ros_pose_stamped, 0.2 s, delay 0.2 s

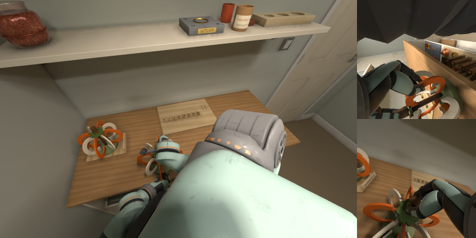R 282 -276 186, 35 15 -93, 40 -92 0, 18, tips 13 22 104, 18 52 105, 4 54 105. L 205 -192 116, 52 -52 -68, 72 69 2, 1, tips 12 -30 105, 17 -44 105, 2 -43 105. Base. Head -57 49. Camera 33 -66 750, 36 -55 -76, -84 -55 0
right_pose: {position: {x: 0.2824, y: -0.2755, z: 0.1861}, orientation: {x: -0.961, y: -0.199, z: -0.190, w: 0.037}}
right_gripper: {position: 0.0182}
right_thumb: {thumb_x: 0.0135, thumb_y: 0.0219, thumb_z: 0.1043}
right_index: {index_x: 0.0181, index_y: 0.0516, index_z: 0.1055}
right_middle: {middle_x: 0.0040, middle_y: 0.0538, middle_z: 0.1050}
left_pose: {position: {x: 0.2052, y: -0.1918, z: 0.1156}, orientation: {x: 0.364, y: 0.840, z: -0.150, w: 0.373}}
left_gripper: {position: 0.0011}
left_thumb: {thumb_x: 0.0124, thumb_y: -0.0300, thumb_z: 0.1045}
left_index: {index_x: 0.0171, index_y: -0.0443, index_z: 0.1053}
left_middle: {middle_x: 0.0021, middle_y: -0.0432, middle_z: 0.1052}
base: {forward: 0.0000, left: 0.0000, turn_left: 0.000}
head: {pan: -0.994, tilt: 0.855}

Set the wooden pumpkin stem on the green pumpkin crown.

right_pose: {position: {x: 0.2833, y: -0.2756, z: 0.1868}, orientation: {x: -0.957, y: -0.216, z: -0.189, w: 0.041}}
right_gripper: {position: 0.0218}
right_thumb: {thumb_x: 0.0133, thumb_y: 0.0205, thumb_z: 0.1043}
right_index: {index_x: 0.0179, index_y: 0.0532, index_z: 0.1054}
right_middle: {middle_x: 0.0039, middle_y: 0.0553, middle_z: 0.1049}
left_pose: {position: {x: 0.2053, y: -0.1919, z: 0.1158}, orientation: {x: 0.364, y: 0.840, z: -0.150, w: 0.373}}
left_gripper: {position: 0.0000}
left_thumb: {thumb_x: 0.0142, thumb_y: -0.0443, thumb_z: 0.0993}
left_index: {index_x: 0.0170, index_y: -0.0384, index_z: 0.1031}
left_middle: {middle_x: 0.0039, middle_y: -0.0344, middle_z: 0.1003}
